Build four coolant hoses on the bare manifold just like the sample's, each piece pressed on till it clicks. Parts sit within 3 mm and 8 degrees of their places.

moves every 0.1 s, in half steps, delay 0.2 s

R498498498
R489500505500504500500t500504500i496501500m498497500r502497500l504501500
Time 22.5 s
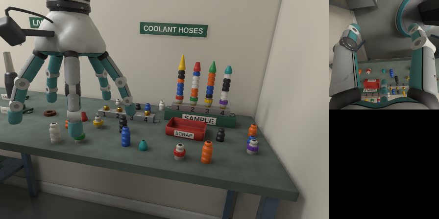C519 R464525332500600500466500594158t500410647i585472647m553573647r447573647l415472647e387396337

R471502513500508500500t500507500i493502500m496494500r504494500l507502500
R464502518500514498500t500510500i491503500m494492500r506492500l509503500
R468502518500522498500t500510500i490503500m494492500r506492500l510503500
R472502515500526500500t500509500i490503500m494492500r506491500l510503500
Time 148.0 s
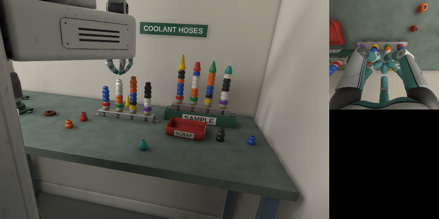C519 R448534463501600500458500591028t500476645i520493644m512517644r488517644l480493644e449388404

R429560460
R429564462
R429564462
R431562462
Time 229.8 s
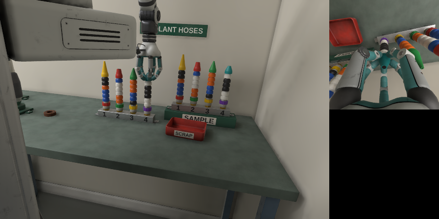C519 R484535469500600500478500597029t500477645i521493647m513518646r487517646l479493646e466393407

Rt500497500i506499499m504505499r497505499l494499499
Rt500499502i505498500m504505500r496505500l494498500
Rt500500503m503503501r497504501l496498501
Rm501501502r499502501
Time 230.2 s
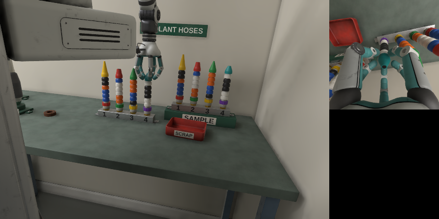C519 R484535469500600500478500597043t500469644i528492646m517524645r483523645l473492645e466393407

Rt500500501l500500501
Rl500500501
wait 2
R502478496t500496500i504499500m503504500r498503500l496499500
R499454494t500492500i508498500m505506500r495506500l493498500
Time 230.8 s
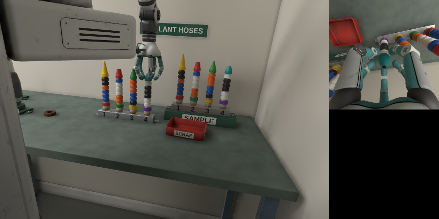C519 R484535469500600500478500597045t500469646i529490646m518525647r482525646l471490647e466393407

R496440482t500489500i510497500m506509500r494509500l490497500
R494436464t500491500i509497500m505507500r494508500l491497500
R489438441
R485442423
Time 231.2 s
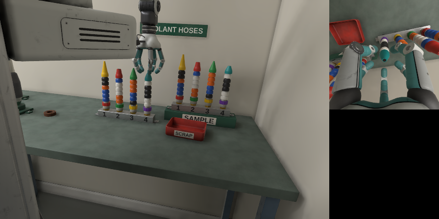C519 R484524465501600500478500597065t500459646i538488646m523532647r477532646l462488647e464386399

R485450419m501501500
R488456429
R492466445
R493476459
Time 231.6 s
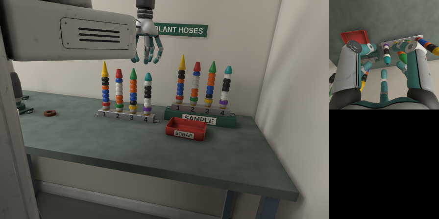C519 R480513449501600501478499597070t500457646i541487646m525534647r475535646l459487647e459377381

R495488476
R499496492
hold
hold
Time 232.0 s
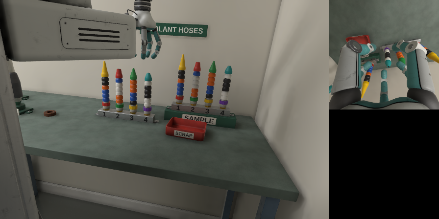C519 R479510444501600500478500597070t500457646i541487646m525534647r475535646l459487647e458374376

hold
hold
hold
hold
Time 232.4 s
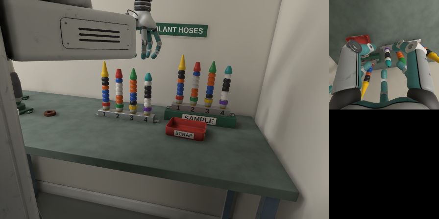C519 R479510444500600500478500597070t500457646i541487646m525534647r475535646l459487647e458374376

hold
hold
hold
hold
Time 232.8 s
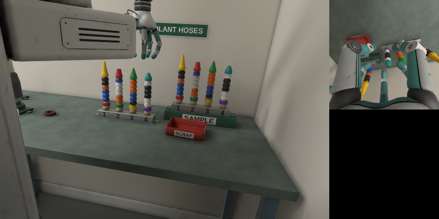C519 R479510444500600500478500597070t500457646i541487646m525534647r475535646l459487647e458374376

hold
hold
hold
hold
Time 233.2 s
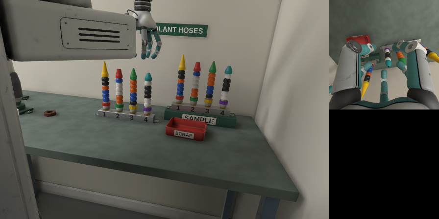C519 R479510444500600500478500597070t500457646i541487646m525534647r475535646l459487647e458374376

done
